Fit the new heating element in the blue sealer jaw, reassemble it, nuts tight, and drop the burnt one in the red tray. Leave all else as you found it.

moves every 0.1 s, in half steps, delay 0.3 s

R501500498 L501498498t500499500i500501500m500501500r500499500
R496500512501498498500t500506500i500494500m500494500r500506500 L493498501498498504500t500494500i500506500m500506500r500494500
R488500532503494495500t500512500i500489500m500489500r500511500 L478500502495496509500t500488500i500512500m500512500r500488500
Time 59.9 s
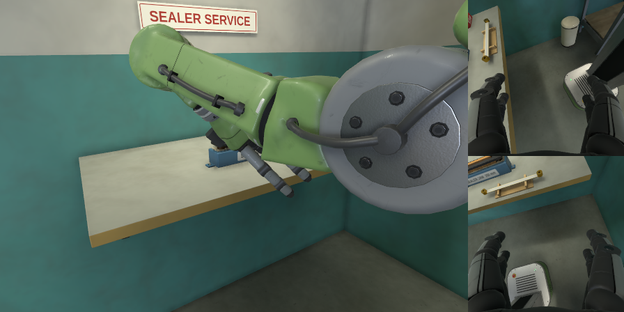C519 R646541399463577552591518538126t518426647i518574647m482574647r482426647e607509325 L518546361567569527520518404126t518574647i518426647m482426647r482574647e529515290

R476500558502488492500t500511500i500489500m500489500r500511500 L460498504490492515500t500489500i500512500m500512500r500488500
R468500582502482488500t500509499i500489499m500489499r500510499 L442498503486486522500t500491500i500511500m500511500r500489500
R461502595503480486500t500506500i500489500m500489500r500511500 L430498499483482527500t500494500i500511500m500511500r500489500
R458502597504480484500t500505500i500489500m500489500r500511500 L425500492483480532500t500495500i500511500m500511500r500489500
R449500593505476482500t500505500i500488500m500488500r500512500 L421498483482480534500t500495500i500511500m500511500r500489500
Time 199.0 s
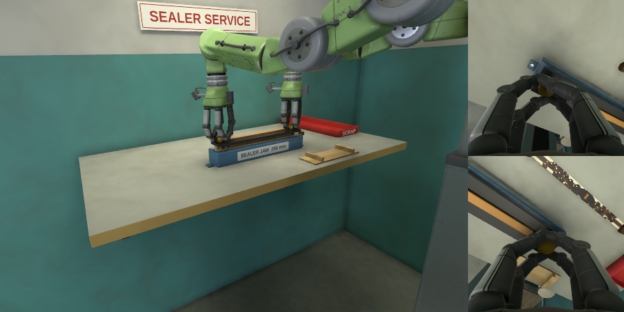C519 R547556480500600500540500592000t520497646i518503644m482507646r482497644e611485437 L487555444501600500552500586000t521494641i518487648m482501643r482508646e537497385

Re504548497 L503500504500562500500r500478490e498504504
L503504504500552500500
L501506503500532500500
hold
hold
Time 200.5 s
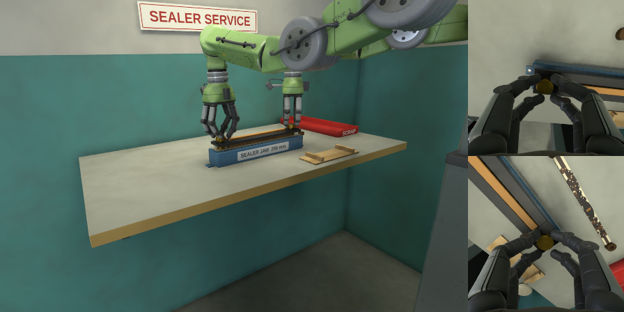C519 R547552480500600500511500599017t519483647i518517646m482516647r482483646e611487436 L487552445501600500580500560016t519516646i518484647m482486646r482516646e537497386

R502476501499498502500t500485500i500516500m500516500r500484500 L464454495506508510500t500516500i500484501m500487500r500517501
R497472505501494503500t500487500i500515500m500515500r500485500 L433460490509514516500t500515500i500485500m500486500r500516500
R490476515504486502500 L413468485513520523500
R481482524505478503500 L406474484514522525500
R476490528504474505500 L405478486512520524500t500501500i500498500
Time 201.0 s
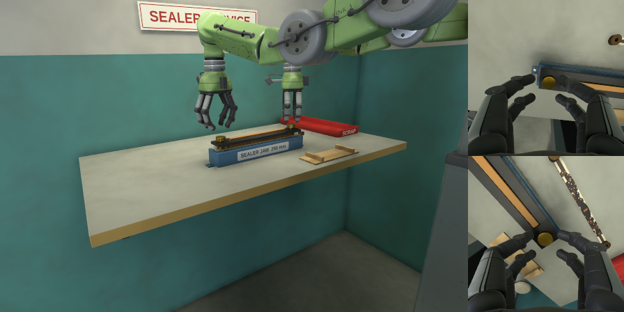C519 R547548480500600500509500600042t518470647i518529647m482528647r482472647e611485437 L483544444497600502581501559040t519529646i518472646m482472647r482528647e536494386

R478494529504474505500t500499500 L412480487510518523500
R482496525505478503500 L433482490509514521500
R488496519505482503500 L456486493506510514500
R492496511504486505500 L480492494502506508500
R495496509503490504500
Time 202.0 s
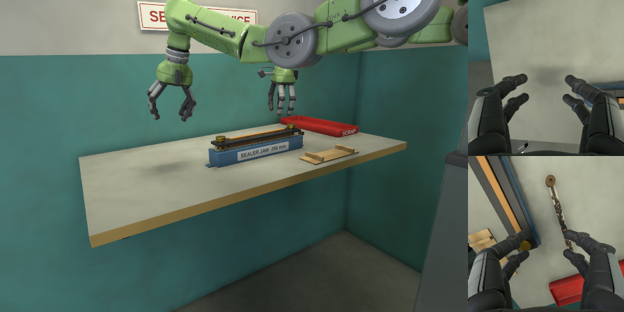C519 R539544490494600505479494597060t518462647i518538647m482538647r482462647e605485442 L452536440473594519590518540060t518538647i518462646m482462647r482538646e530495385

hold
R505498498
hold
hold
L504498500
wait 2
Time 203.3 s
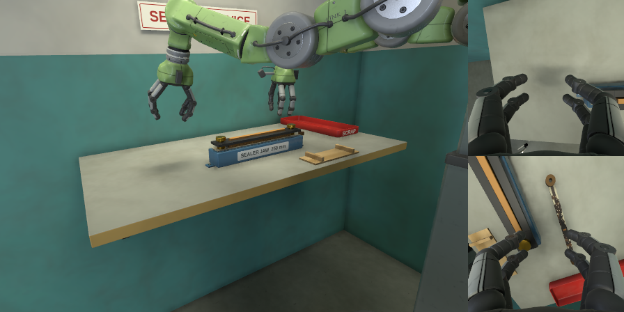C519 R539544490494600505479494598072t518456648i518544648m482544648r482456648e606485441 L452536440473594519590518540060t518538647i518462646m482462647r482538646e530495385

hold
Rt500498499
Rt500506500i500497500m500498500r500502500
R499500502500496500500t500514500i500492500m500492500r500508500
R496502507502494501500i500488500m500489500r500512500
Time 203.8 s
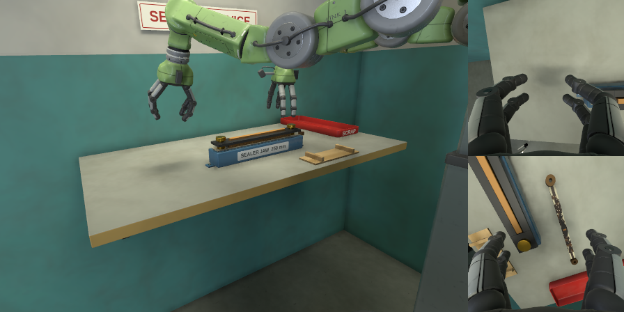C519 R539544490494600505479494598126t518426647i518573647m482573647r482427647e606485441 L452536440473594519590518540060t518538647i518462646m482462647r482538646e530495385

R493502512504490502500t500509500i500489500m500489500r500511500
R490504515504486502500t500506500i500489500m500490500r500511500
R488506519504482502500i500489500m500490500r500511500
R484510521505480503500t500504500i500489500m500490500r500511500
R482516525507478504500t500505500i500489500m500490500r500511500
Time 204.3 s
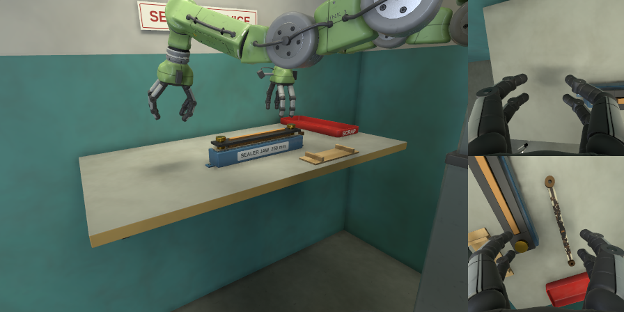C519 R538544492493600506474493596105t518440647i518561647m482562647r482438647e605486442 L452536440473594519590518540060t518538647i518462646m482462647r482538646e530495385

R482522525507478504500t500507500i500489495m500490498r500511496
R485530519505482503500t500508500i500489491m500489494r500511491
R490536515505486503500t500508499i500488485m500488489r500512486
R495538509504490502500t500508496i500489488m500488486r500511488
R499534506t500509492i500489492m500489489r500511492
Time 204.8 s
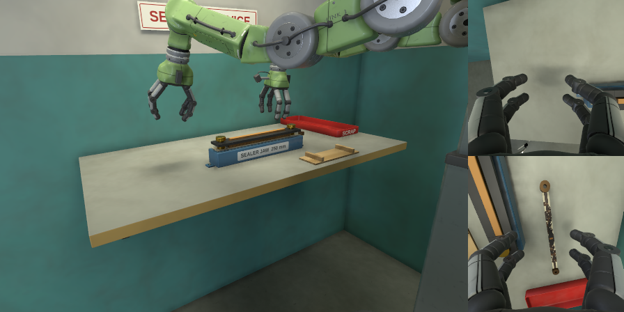C519 R533548498490599509457488590080t518448647i518545646m482547647r482455646e601488446 L452536440473594519590518540060t518538647i518462646m482462647r482538646e530495385

R502530501502498501500t500509489i500490497m500490494r500510496
R503524499t500512488i500494500m500491498r500508499
R503518499t500510491i500495500m500494499
R503512499t500508495m500496500
Rt500506499r500501500
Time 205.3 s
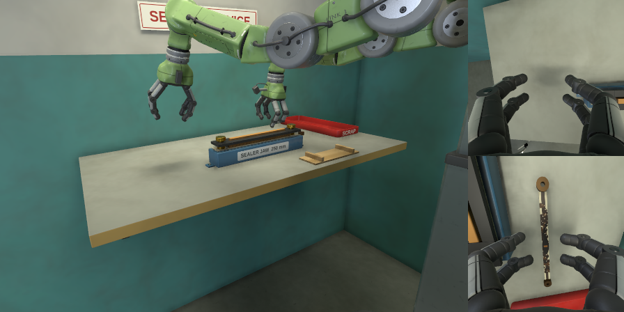C519 R531558501489599510450485586048t518462639i518527631m482529631r482473631e600492447 L452536440473594519590518540060t518538647i518462646m482462647r482538646e530495385

Rt500505500
Rt500504500
hold
hold
hold
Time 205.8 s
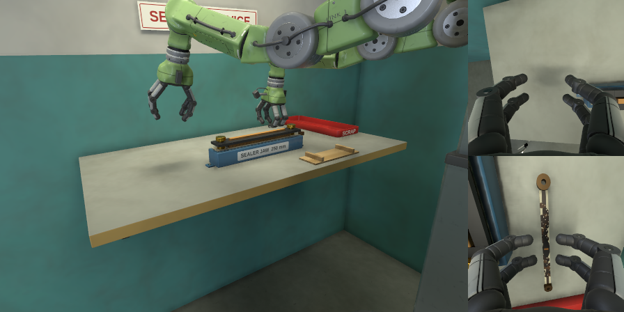C519 R531561501488599511450485585030t518475631i518522631m482522631r482478631e600493447 L452536440473594519590518540060t518538647i518462646m482462647r482538646e530495385

hold
R511516508496500495500
R523534521489498490500
R530548529487498486500
R530552529487498486500
R522546518492500489500e480506533 Le499498502
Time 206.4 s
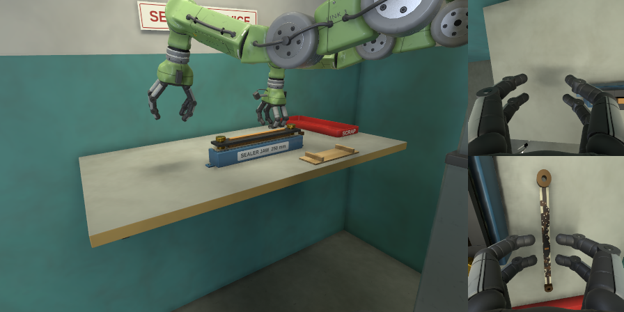C519 R532563502491599508450488586028t518478631i518522631m482522631r482478631e599493448 L452536440473594519590518540060t518538647i518462646m482462647r482538646e530495385

R511534508497500494500t500502500i500497500m500497500r500503500
R508528502t500504500i500495500m500495500r500505500
R505522498t500504500i500495500m500495500r500505500
R504514497t500504500i500495500m500495500r500505500
Rt500503500i500495500m500495500r500505500
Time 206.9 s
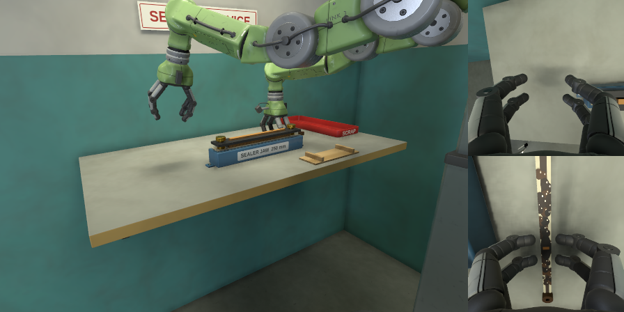C519 R537575507501600500448501586026t518479631i518521631m482521631r482479631e594493457 L452536441473594519590518540060t518538647i518462646m482462647r482538646e530495385

Rt500503500i500495500m500495500r500505500
Rt500503500i500495500m500495500r500505500
Rt500504500i500501500m500500499r500500499
Rt500501499i500497498m500496498r500504498
Rt500502497i500494496m500493496r500507496
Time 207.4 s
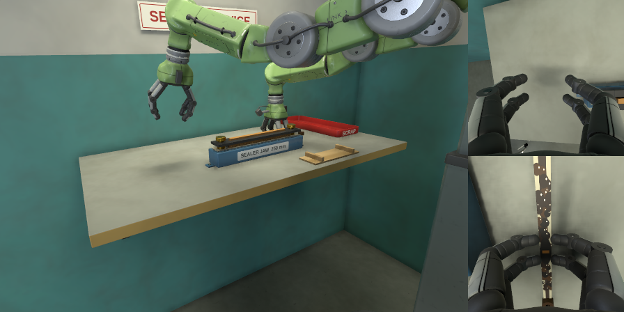C519 R538578507500600500449500586014t518484631i518514631m482514631r482485631e593494458 L452536440473594519590518540060t518538647i518462646m482462647r482538646e530495385

Rt500501498r500506497
Ri500494498
Ri500495498
R504494497m500494497
R504486497
R502476501t500502499i500495497r500507497
R502466501t500503499i500494497m500493497r500508496
R503456499i500493496m500492496r500509495
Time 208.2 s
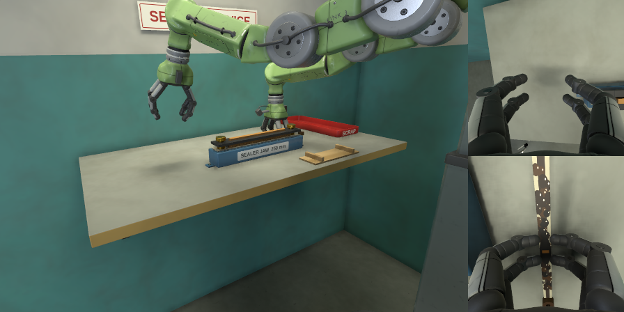C519 R538577507501600500448500586012t518485630i518513630m482514631r482485631e593494457 L452536440473594519590518540060t518538647i518462646m482462647r482538646e530495385

R504448497t500504498i500492496r500510495
R503450499m500491495
R503462499t500505497i500491495m500490495r500512494
R503476499t500506497i500490494m500489494
Ri500489494m500488494r500513493
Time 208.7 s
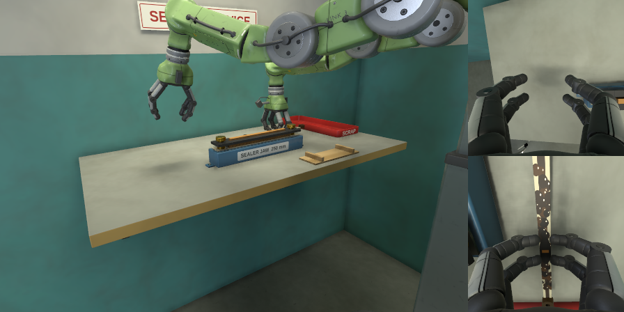C519 R538568507500600500448500586012t518485630i518513630m482513630r482485631e595491456 L452536440473594519590518540060t518538647i518462646m482462647r482538646e530495385

Rt500507496i500488493m500488493r500514492
hold
R503496499499498502500
R512480507504492505500
R525462518510482507500
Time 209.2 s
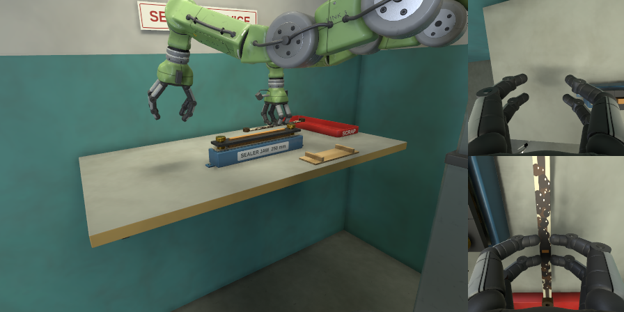C519 R538563507500600500448500586012t518485630i518513630m482513631r482485631e595489456 L452536440473594519590518540060t518538647i518462646m482462647r482538646e530495385

R544446532513466509500
R562440546514452507500 L504496497
R576452558512442502500
R577472564509438496500
R577488568506436492500
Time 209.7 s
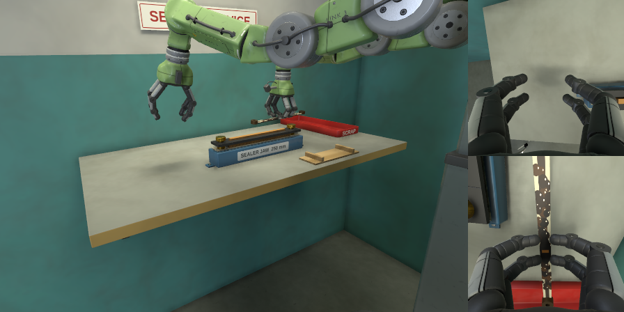C519 R544554513494600507434491574012t518485630i518513630m482513631r482485631e601490454 L452536440473594519590517540060t518538647i518462646m482462647r482538646e530495385

R577494568504436488500
R576498565502436488500
R579500564501436489500
R579502564503436490500
R579504564504434488500
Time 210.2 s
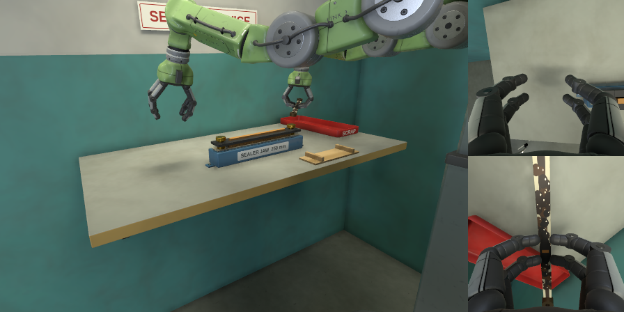C519 R564549530494599509403492525012t518485630i518513630m482513631r482485631e610491459 L452536440473594519590518540060t518538647i518462646m482462647r482538646e530495385

R576514563504436488500
R568524559504442488500
R554526544505456491500
R537520529506470494500
R517510511505484496500
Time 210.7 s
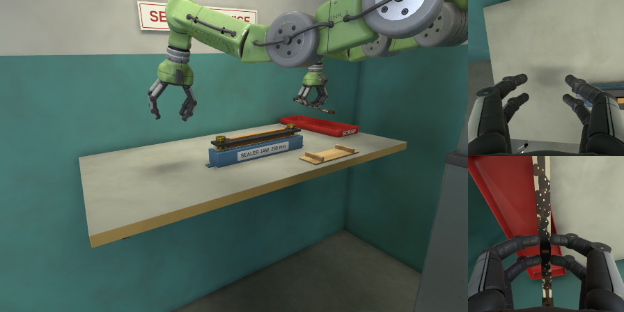C519 R585552548498600508406501466012t518485630i518513630m482513631r482485631e614491470 L452536440473594519590518540060t518538647i518462646m482462647r482538646e530495385

R504502500
R499498497
hold
R501500498
R501520498
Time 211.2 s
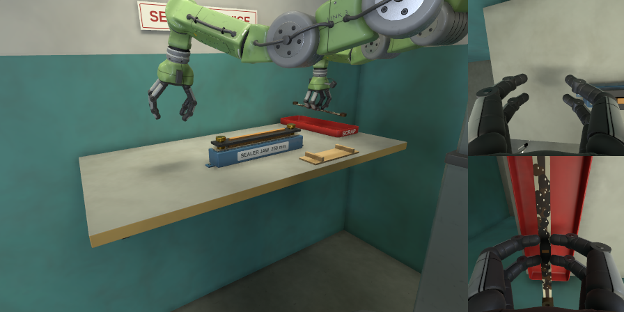C519 R591556554501599510414506449012t518485630i518513630m482513631r482485631e617492474 L452536440473594519590518540060t518538647i518462646m482462647r482538646e530495385

R501540498
R502550496
R502550496500502500500
R502544496
R501534498t500505497i500491496m500491495r500511494
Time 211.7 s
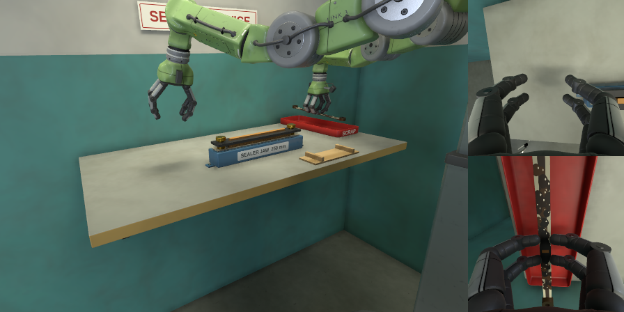C519 R591562554501599510414506449012t518485630i518513630m482513631r482485631e617493475 L452536440473594519590518540060t518538647i518462646m482462647r482538646e530495385

R502520496t500502499i500497498m500497498r500504498
Rt500499500i500501500m500501500r500499500
Rt500498500
R501496498t500497500i500502500m500502500r500497500
Rt500494500i500507500m500507500r500494500
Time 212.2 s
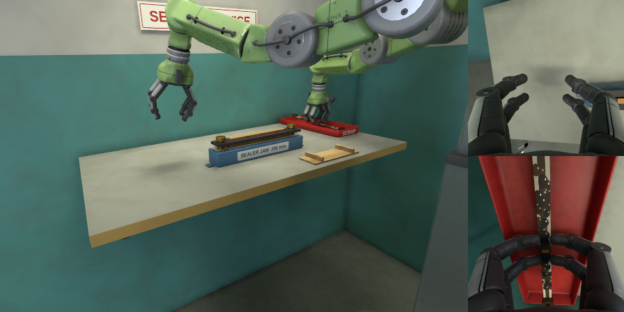C519 R591571554501600510414506450012t518485630i518513630m482513631r482485631e616496475 L452536440473594519590518540060t518538647i518462646m482462647r482538646e530495385

Ri500508500m500508500r500493500
Rt500496500i500507500
hold
hold
hold
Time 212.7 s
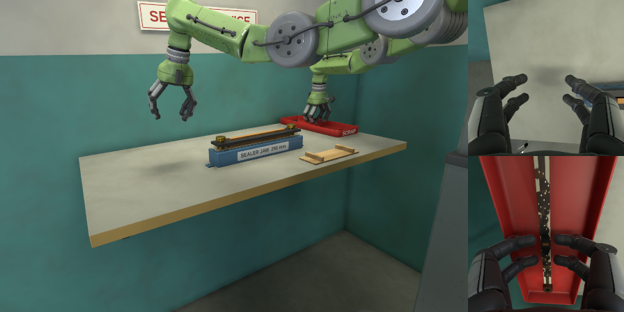C519 R591571554501599510414506450025t518478630i518520630m482520631r482479631e616496475 L452536440473594519590518540060t518538647i518462646m482462647r482538646e530495385

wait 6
R499498497
hold
hold
hold
R501478498
R503454495t500498500i500502500m500502500r500498499
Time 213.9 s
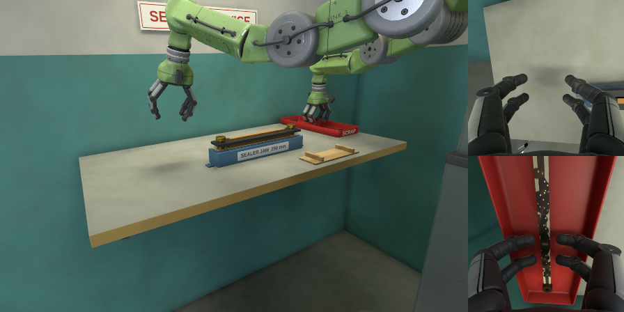C519 R591571554501599510414506450029t518477630i518522630m482522631r482477631e616496475 L452536440473594519590518540060t518538647i518462646m482462647r482538646e530495385

R509434480505500503500t500493500i500508500m500508500r500493499
R513424462511500506500t500489504i500513505m500513505r500488505
R519422442514498507500t500487510i500515512m500516512r500485512
R524426429518498509500t500486514i500511512m500511512r500489512
R526434425519500510500i500509509m500509509r500491509
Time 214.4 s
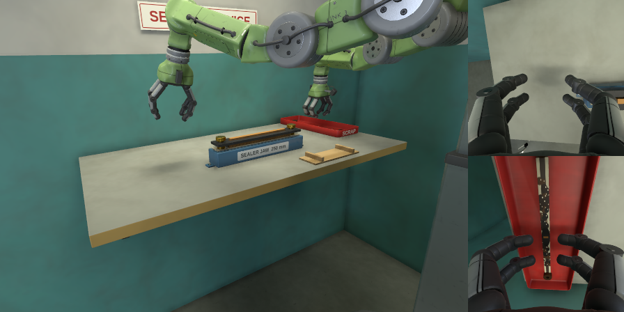C519 R592561551500599513414506450037t518473630i518526631m482526631r482473630e617496472 L452536441473594519590518540060t518538647i518462646m482462647r482538646e530495385

R525438432518500509500m500504504
R517452446511500508500i500502502
R512468464508500506500
R507484483
R503494495
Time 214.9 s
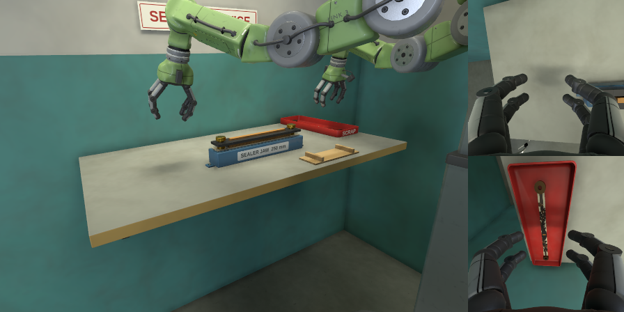C519 R598542535491595530413507451070t518457646i518543645m482543645r482457645e626502447 L452535440473594519590518540060t518538647i518462646m482462647r482538646e530495385

hold
hold
hold
hold
hold
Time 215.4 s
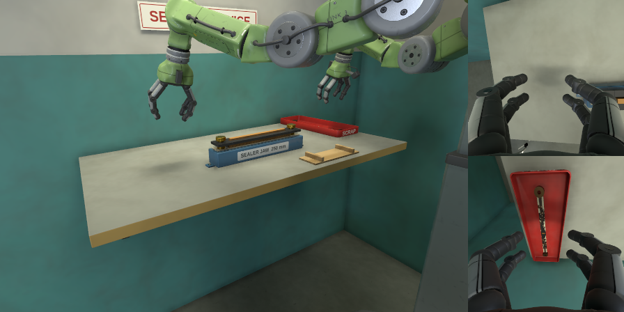C519 R598540532489594532413507451070t518457645i518543645m482543645r482457645e629503441 L452536440473594519590518540060t518538647i518462646m482462647r482538646e530495385

hold
hold
hold
hold
hold
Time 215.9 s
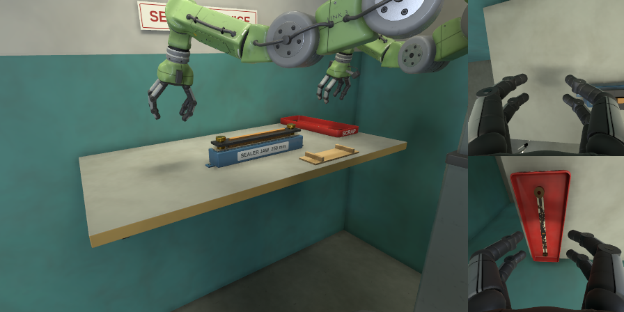C519 R598539531489594532413507451070t518457645i518543645m482543645r482457645e629503441 L452536440473594519590518540060t518538647i518462646m482462647r482538646e530495385

hold
hold
hold
hold
hold
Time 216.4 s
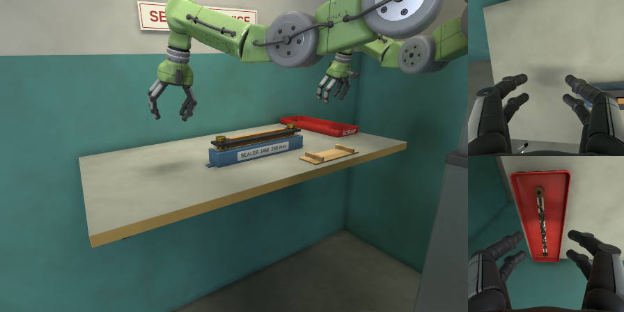C519 R598540531489594532413507451070t518457645i518543645m482543645r482457645e629503441 L452536440473594519590518540060t518538647i518462646m482462647r482538646e530495385

done
